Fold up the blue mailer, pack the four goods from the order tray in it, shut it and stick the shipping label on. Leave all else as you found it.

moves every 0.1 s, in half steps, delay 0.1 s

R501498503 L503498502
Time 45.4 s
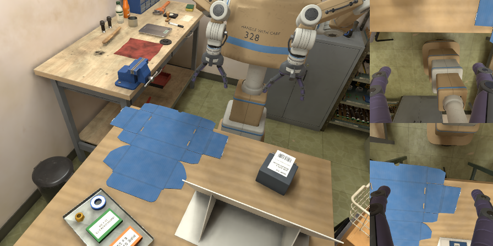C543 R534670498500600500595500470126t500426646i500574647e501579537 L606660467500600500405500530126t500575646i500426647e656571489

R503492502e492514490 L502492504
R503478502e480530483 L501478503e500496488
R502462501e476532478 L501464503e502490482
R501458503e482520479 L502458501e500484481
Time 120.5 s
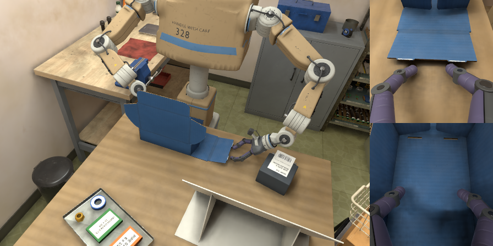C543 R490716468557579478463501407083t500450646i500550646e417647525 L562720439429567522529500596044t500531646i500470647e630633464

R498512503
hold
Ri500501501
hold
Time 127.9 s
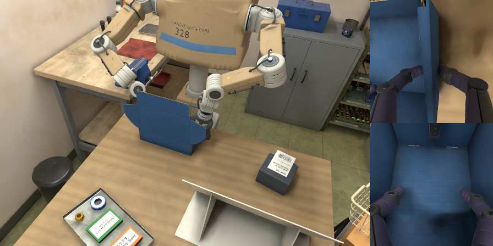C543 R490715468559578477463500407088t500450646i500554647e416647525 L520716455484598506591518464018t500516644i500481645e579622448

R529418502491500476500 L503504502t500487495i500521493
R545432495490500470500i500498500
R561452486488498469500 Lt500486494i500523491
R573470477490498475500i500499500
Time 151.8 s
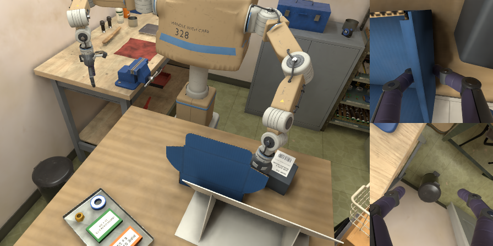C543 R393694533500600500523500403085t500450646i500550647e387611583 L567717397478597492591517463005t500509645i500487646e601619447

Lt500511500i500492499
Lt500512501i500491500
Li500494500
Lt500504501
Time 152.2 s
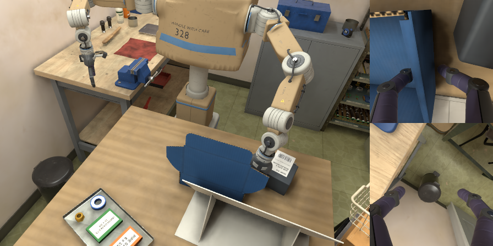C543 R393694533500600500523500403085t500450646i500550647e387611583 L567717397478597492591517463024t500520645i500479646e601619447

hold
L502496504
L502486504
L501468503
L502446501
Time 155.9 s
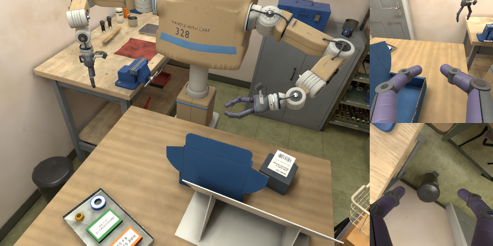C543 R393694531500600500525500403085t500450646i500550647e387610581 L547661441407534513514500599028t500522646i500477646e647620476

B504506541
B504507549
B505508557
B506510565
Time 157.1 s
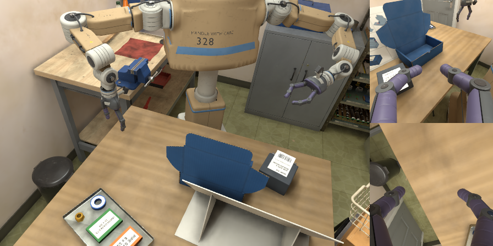C543 R437694451500600501575500433085t500450646i500550647e402610492 L615661462415534459457500590028t500522646i500477646e678620544

B506510567
B505509560
B504508553
B504506542
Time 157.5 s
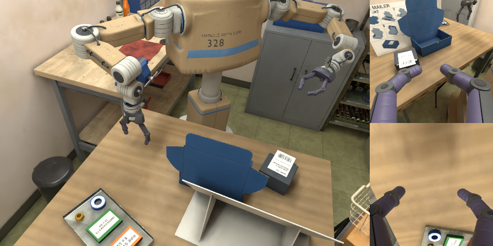C543 R461694433500600500586500449085t500450646i500550647e419610465 L634661477425534444440500580028t500522646i500477646e680620571

B503505534
B502503523
B501501513
hold
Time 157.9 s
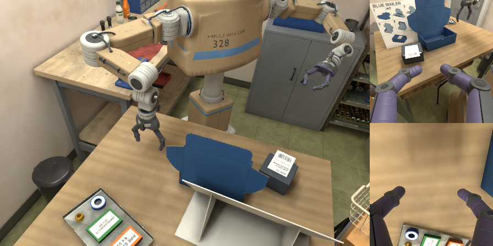C543 R473694425500600500590500457085t500450646i500550647e430610452 L641661486430534437433500574028t500522646i500477646e678620585

hold
hold
hold
hold
R494500491497500501500
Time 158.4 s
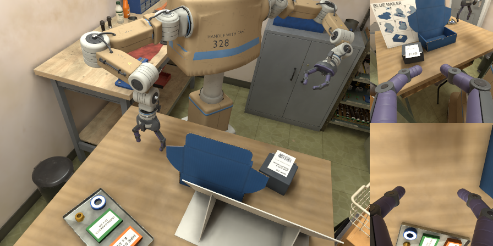C543 R473694425500600500590500457085t500450646i500550647e431610451 L641661486430534437433500574028t500522646i500477646e678620586

R487504475493502503500
R476508452490502505500
R468512431486504508500
R458518413480504509500
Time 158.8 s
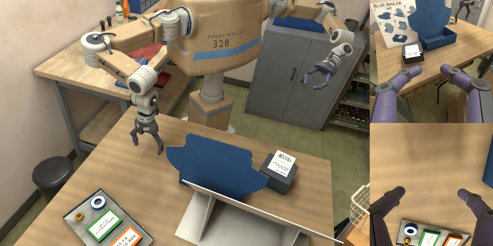C543 R470696419498600496590500456085t500450646i500550647e431610451 L641661486430534437433500574028t500522646i500477646e678620586

R454520403478504510500
R452518402477506511500
R451518397475506513500
R452516395475508513500
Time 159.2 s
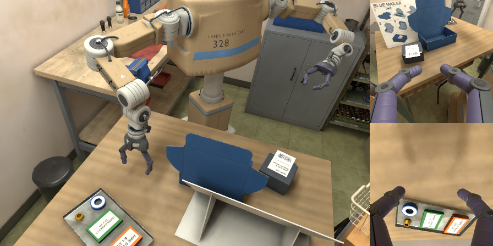C543 R461700399491598483588500453085t500450646i500550647e435612448 L641661486430534437433500574028t500522646i500477646e678620586

R453512398475508513500
R454510396475508513500
R455510399474508515500
R459508406477508514500e552518469
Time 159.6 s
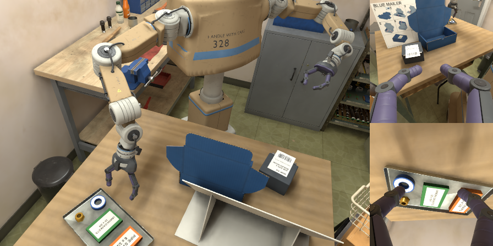C543 R452703379482594471586500449085t500450646i500550647e442616442 L641661486430534437433500574028t500522646i500477646e678620586

R465504420478508512500e554518470
R474500439483506508500
R484500464489502507500
R493498484
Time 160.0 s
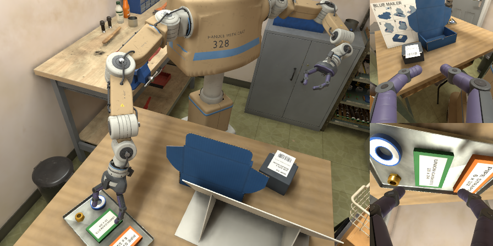C543 R442706358471586459582500443085t500450646i500550647e452620436 L641661485430534437433500574028t500522646i500477646e678620586

R498498496
hold
hold
R500508504500502500500t500499500i500501500
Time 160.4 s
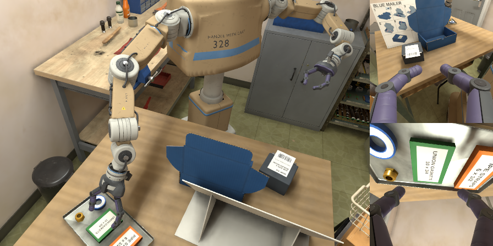C543 R441706356470585456582500443085t500450646i500550647e454621435 L641661486430534437433500574028t500522646i500477646e678620586

R499522506501504498500
R497538508501506498500
R497546508501506498500
R499542506
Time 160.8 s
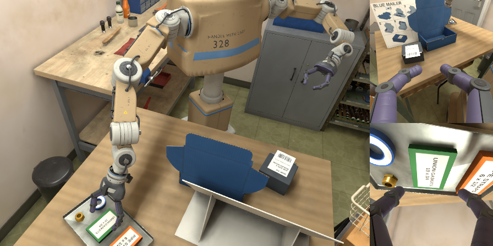C543 R441711356469585458581500441086t500449646i500551647e457624434 L641661486430534437433500574028t500522646i500477646e678620586

R500534504500502500500
R500522504
R501512506
R500502504
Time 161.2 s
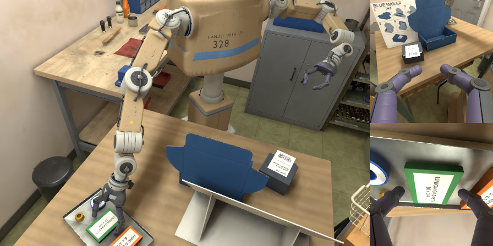C543 R441719357469586459580500440086t500449646i500551647e464631434 L641661486430534437433500574028t500522646i500477646e678620586

hold
hold
hold
Rt500505500i500496500
hold
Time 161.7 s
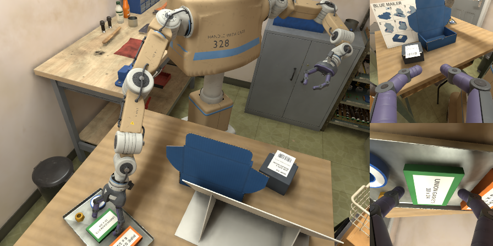C543 R441720357469586459580500439086t500449646i500551647e465632434 L641661486430534437433500574028t500522646i500477646e678620586

Ri500495500
hold
Ri500495500
Rt500498500i500499500
Rt500505500i500489500
Rt500512499i500480499
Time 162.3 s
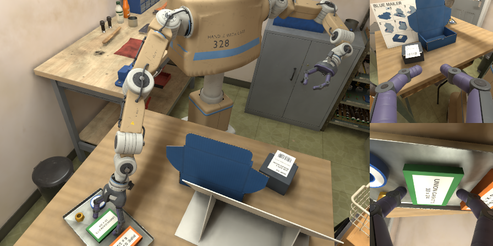C543 R441720357469586459580500439080t500452646i500548646e465632434 L641661486430534437433500574028t500522646i500477646e678620586

Rt500517498i500473497
Rt500517498i500476496
Rt500518497i500476495
R499498506i500475495
R499494506t500518497
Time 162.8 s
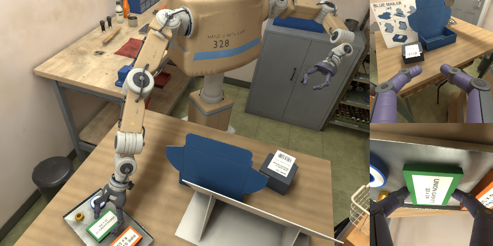C543 R441720357469586459580500439064t500459646i500539646e465632434 L641661486430534437433500574028t500522646i500477646e678620586

R499490506
R500480504
R500466504
R500450504
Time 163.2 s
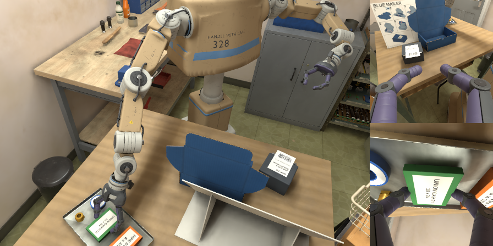C543 R441719357469586459580500440064t500459646i500539646e463630434 L641661486430534437433500574028t500522646i500477646e678620586

R500438504
R500442504
R501458503
R501474503
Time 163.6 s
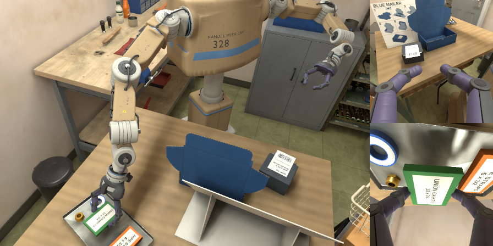C543 R441709357469586459580500440064t500459646i500539646e455622435 L641661486430534437433500574028t500522646i500477646e678620586

hold
hold
hold
R505496515501500498500
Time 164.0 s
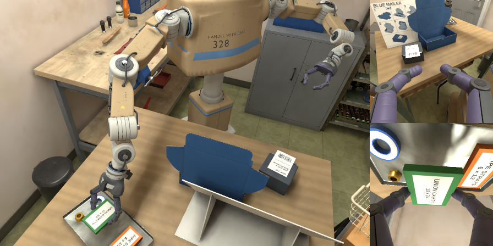C543 R441705357469586459580500440064t500459646i500539646e454621435 L641661486430534437433500574028t500522646i500477646e678620586

R513496529505498496500
R524494552510494492500
R535494573515492491500
R543496590519492488500
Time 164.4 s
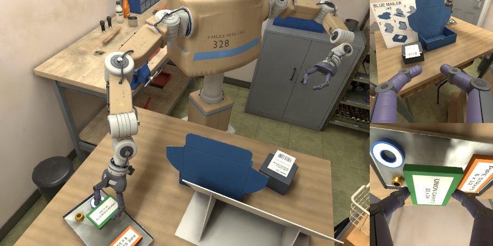C543 R444705363472588462581500441064t500459646i500539646e449619437 L641661486430534437433500574028t500522646i500477646e678620586

R548496601521490485500e462480523
R550496606524490484500
R550494606524490484500
R550494606523488486500
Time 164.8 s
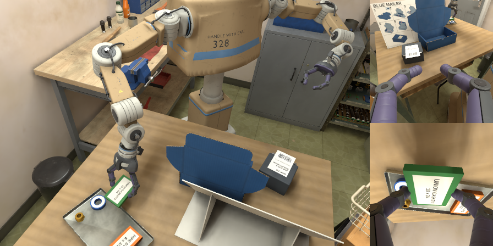C543 R454704383483595473585500447064t500459646i500539646e440615443 L641661486430534437433500574028t500522646i500477646e678620586

R549494603525488487500
R553492601523488489500
R560488596520488491500
R570484588513488494500
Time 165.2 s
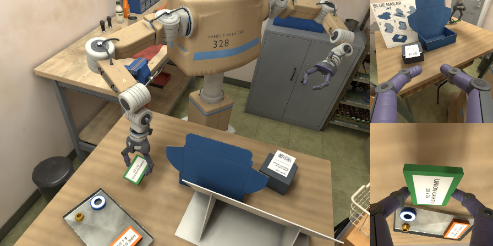C543 R465703405493599487589500454064t500459646i500539646e434613448 L641661486430534437433500574028t500522646i500477646e678620586

R576482578509488496500
R586478563504488498500e537502467
R595476545496488500500e558494451
R602476521488488504500e588484434
